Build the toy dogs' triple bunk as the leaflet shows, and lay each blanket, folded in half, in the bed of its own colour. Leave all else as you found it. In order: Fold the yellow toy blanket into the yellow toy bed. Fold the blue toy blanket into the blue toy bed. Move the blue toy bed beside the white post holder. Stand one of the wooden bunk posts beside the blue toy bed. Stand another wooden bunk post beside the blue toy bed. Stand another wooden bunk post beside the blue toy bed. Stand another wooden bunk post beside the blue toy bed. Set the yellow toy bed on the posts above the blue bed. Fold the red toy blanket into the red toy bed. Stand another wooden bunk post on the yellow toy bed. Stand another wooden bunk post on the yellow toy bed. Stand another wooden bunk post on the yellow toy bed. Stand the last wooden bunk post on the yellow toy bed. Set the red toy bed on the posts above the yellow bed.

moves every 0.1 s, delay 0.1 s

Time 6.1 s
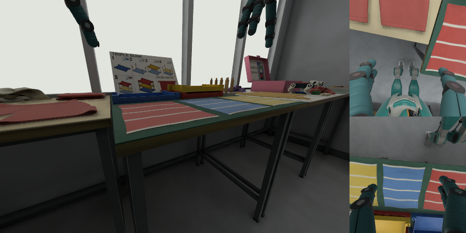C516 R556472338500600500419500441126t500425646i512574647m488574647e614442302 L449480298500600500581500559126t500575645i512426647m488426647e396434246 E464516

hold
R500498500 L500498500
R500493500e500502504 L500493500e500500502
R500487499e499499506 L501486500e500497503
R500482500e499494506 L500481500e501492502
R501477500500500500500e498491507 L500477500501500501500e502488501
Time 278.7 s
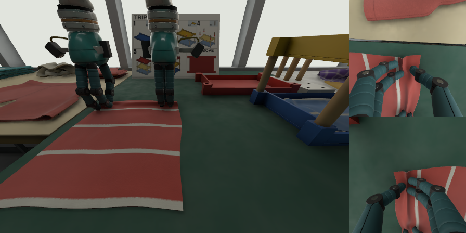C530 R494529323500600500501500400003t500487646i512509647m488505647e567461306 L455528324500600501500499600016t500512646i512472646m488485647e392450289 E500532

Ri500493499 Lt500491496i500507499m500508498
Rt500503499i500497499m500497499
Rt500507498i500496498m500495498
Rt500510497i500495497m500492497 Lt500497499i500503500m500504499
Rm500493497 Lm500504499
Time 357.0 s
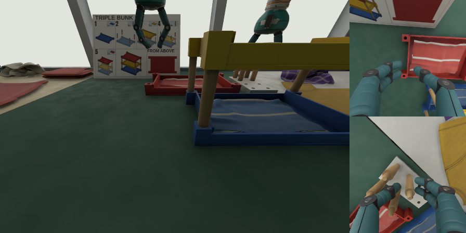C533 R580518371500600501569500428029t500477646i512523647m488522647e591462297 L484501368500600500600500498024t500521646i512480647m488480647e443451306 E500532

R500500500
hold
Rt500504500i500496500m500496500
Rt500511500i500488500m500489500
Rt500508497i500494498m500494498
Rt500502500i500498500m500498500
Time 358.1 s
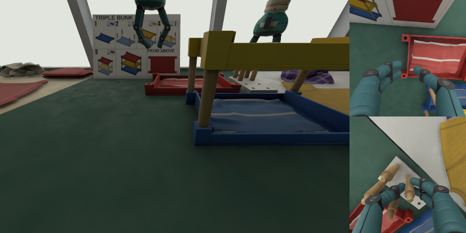C533 R580519371500600501569500428009t500487644i512513646m488514646e591462297 L484501368500600500600500498024t500521646i512480647m488480647e443451306 E500532

Rt500524487i500483492m500481491
Rt500524486i500482491m500480490
Rt500522488i500482492m500480491
Rt500520489i500484493m500481492
hold
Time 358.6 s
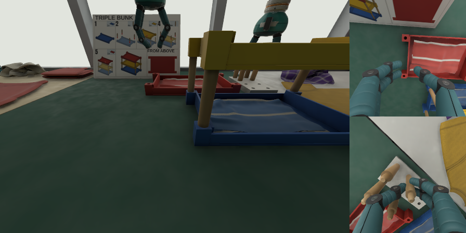C533 R580519371500600501569500428005t500490643i512511645m488513645e591462297 L484501368500600500600500498024t500521646i512480647m488480647e443451306 E500532

hold
R500486500t500519490m500482492
R500471499
R501464494
R503464488
R503463483t500518491i500485494m500483493 L500500500
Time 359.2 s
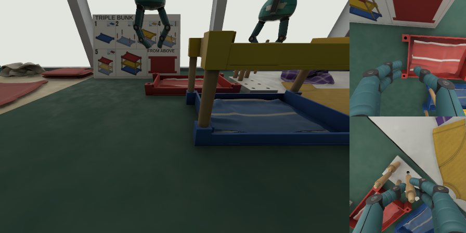C533 R580507369500600501569500428005t500490643i512511645m488513646e592457296 L484501368500600500600500498024t500521646i512480647m488480647e443451306 E500532

R501463479
R497461476
R494460473
R491462470e516480485
R488467468t500517491i500487494m500484493
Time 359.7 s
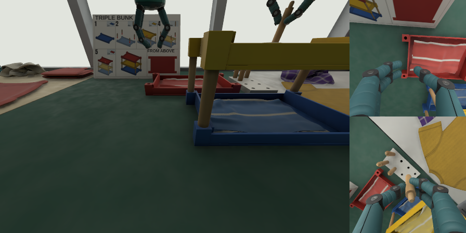C533 R578485356500600501569501428005t500490644i512511645m488512646e602447288 L483501368500600500600500498024t500521646i512480647m488480647e443451306 E500532

R485477467t500517492
R481485467t500516492m500485493e512489486
R474490466e508486488
R468492465i500488495m500485494e505489491
R463493464e501493496
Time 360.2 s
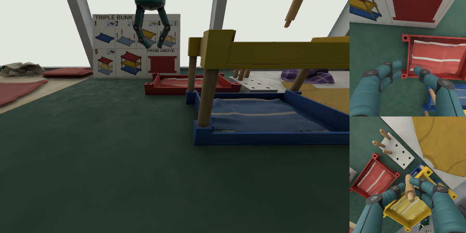C533 R567475337501600501569500428005t500489644i512511645m488512646e609439280 L483501368500600500600500498024t500521646i512480647m488480647e443451306 E500532

R460495465e496494501
R458496465e493493503
R458496466e490492505
R461499466e489493506
R463500468
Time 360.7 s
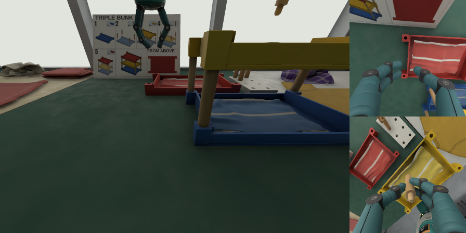C533 R545473318501600501569500428005t500489644i512511645m488512646e607435280 L483501368500600500600500498024t500521646i512480647m488480647e443451306 E500532

R465501469499500500500
R466501470
R466502471499500500500t500515493
R467502472
R469503473499500500500
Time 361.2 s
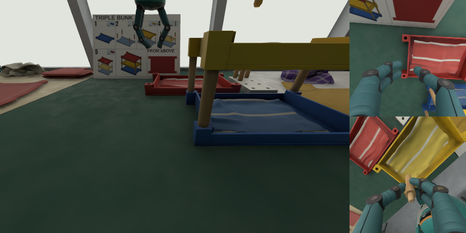C533 R525474301501600500569499427005t500489644i512511645m488512646e597431285 L483501368500600500600500498024t500521646i512480647m488480647e443451306 E500532

R470504475
R472504477499500500500e476491507
R476504480
R486503487i500489496m500486494
Rt500515493
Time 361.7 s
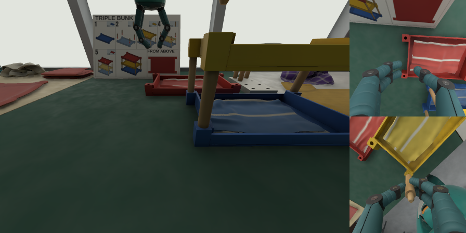C533 R510476289502600499569498427005t500489644i512511645m488512646e584427290 L483501368500600500600500498024t500521646i512480647m488480647e443451306 E500532

R500500500
hold
hold
R500502500
R501505501t500514493m500487494
R501506501499500499500
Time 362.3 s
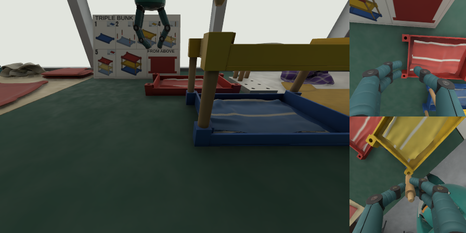C533 R510476289502600499569498427006t500489644i512511646m488512646e583427291 L483501368500600500600500498024t500521646i512480647m488480647e443451306 E500532

R501507500
R501508500
R501508500
R500508500
R499507500
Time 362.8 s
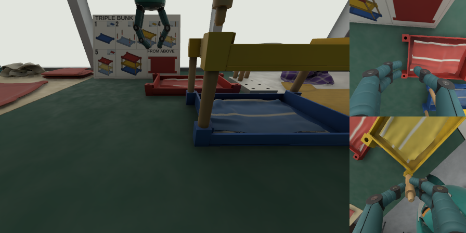C533 R511480289503600498569497427006t500489644i512511646m488512646e583429292 L483501368500600500600500498024t500521646i512480647m488480647e443451306 E500532

R500507500
R500507500
R500507500
R500506500
hold
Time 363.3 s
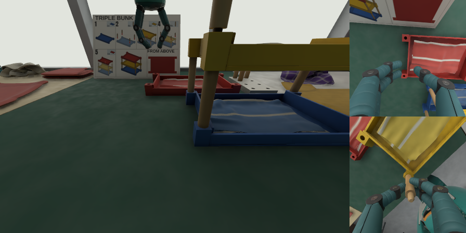C533 R510484289503600498569497427006t500489644i512511646m488512646e583431293 L483501368500600500600500498024t500521646i512480647m488480647e443451306 E500532

R500501500
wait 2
R500500500t500507497i500495498m500493497
Rt500499500i500499500m500499500
R500499500t500499500i500501500m500501500
Rt500498500i500503500m500503500
Rt500497500i500504500m500504500
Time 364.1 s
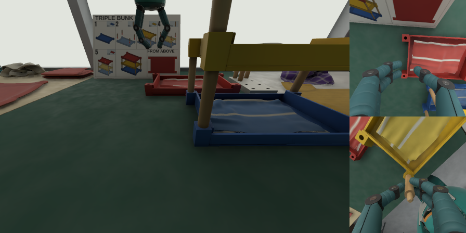C533 R510485289503600498569497428010t500487645i512512646m488514646e583431293 L483501368500600500600500498024t500521646i512480647m488480647e443451306 E500532

Rt500492500i500509500m500507500
Rt500491500i500509500m500508500
Rt500493501i500506501m500505501
R501497500
R503486500501500501500
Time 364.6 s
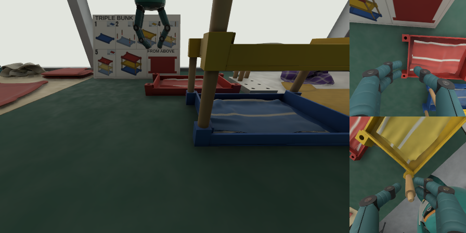C533 R511485289503600498569497428028t500477645i512522646m488522647e583431293 L483501368500600500600500498024t500521646i512480647m488480647e443451306 E500532

R506476502502500502500
R515476511502500502500
R523482522
R527491529
R527498531e520506492
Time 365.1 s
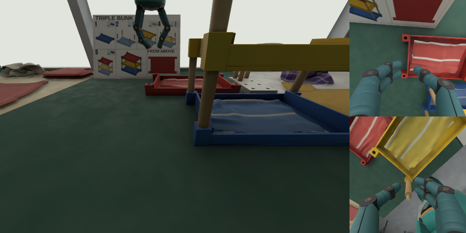C533 R518474296500600501569501427029t500476645i512522647m488523647e590429289 L484501368500600500600500498024t500521646i512480647m488480647e443451306 E500532

R528502533e519507492
R530502535
R531504538
R531505539
R531506540
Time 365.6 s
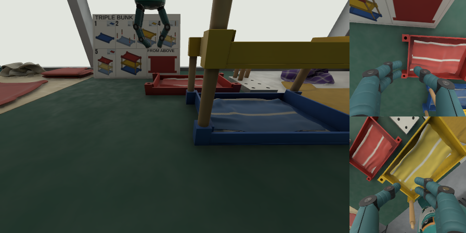C533 R535475315500600500569500428029t500476645i512522647m488523647e600433285 L483501368500600500600500498024t500521646i512480647m488480647e443451306 E500532

R529506541
R528507541
R526508540
R525511540e494505507
R523514539
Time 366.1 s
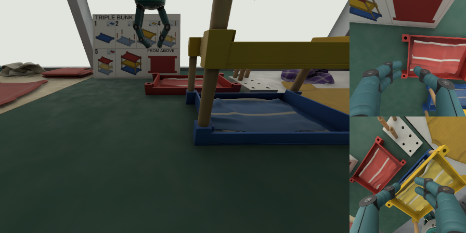C533 R551479337500600500569500428029t500476645i512522647m488523647e602439286 L483501368500600500600500498024t500521646i512480647m488480647e443451306 E500532

R521518538
R520523537
R517524536
R514525534
R511525531
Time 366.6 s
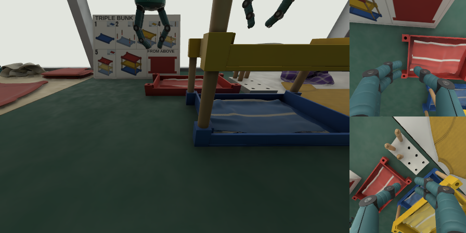C533 R563490357500600500569500428029t500476645i512522647m488523647e597445291 L483502368500600500600500498024t500521646i512480647m488480647e443451306 E500532

R508525528
R506525525
R504524522
R502515513
hold
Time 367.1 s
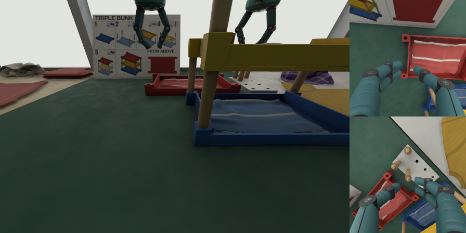C533 R567504371500600500569500428029t500476645i512522647m488523647e585452298 L483502368500600500600500498024t500521646i512480647m488480647e443451306 E500532

R500499500
hold
R500501500
R500507500
R501513500
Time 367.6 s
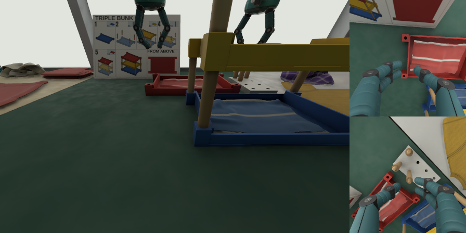C533 R567504371500600501569501428029t500476645i512522647m488523647e584453299 L483502368500600500600500498024t500521646i512480647m488480647e443451306 E500532

R501516500
R500518499
R500519499
R500519500
R500518500
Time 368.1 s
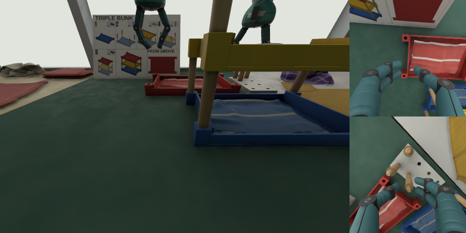C533 R567514371500600501569501428029t500476645i512522647m488523647e586457298 L483502368500600500600500498024t500521646i512480647m488480647e443451306 E500532

R500515501
R500509500
hold
hold
Rt500504500i500495500m500494500
Rt500511500i500489500m500488500
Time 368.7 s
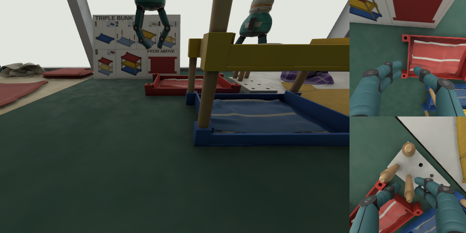C533 R567519371500600501569501428029t500476645i512522647m488523647e587460298 L483502368500600500600500498024t500521646i512480647m488480647e443451306 E500532

Rt500508498i500493498m500493498
Rt500502500i500497500m500496499
Rt500503499i500497499m500496499
Rt500514495i500489496m500488496
Rt500525488i500481492m500480492
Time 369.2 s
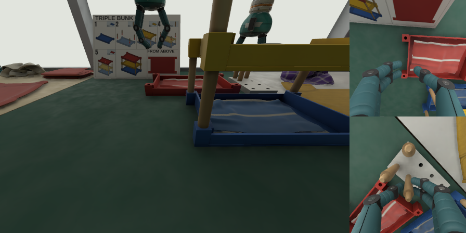C533 R567519371500600501569501428013t500484645i512514646m488514646e587460298 L483502368500600500600500498024t500521646i512480647m488480647e443451306 E500532

Rt500527484i500478489m500479489
Rt500523487i500479490m500482491
Rt500521489i500480492m500483493
Rt500519490i500482492m500484493
Rt500518491m500485494
Rt500517492i500483493m500486494
Rt500516492i500484493m500487494
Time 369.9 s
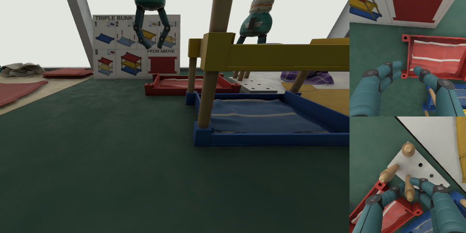C533 R567519371500600501569501428005t500488644i512512646m488510646e587460298 L483502368500600500600500498024t500521646i512480647m488480647e443451306 E500532

Ri500485494m500488495
R500498500t500515493i500486494m500489495
R500486500
R499472499t500514493
R498463494i500487495
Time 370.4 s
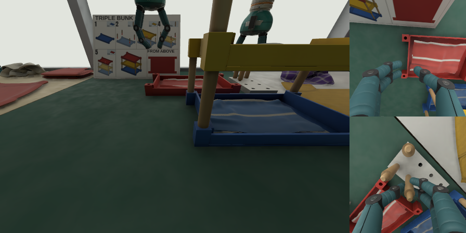C533 R567517371500600501569501428006t500488644i512512646m488510646e587459298 L483502368500600500600500498024t500521646i512480647m488480647e443451306 E500532

R496462489t500514494m500490496
R493462485
R489463481
R484463479
R478464478
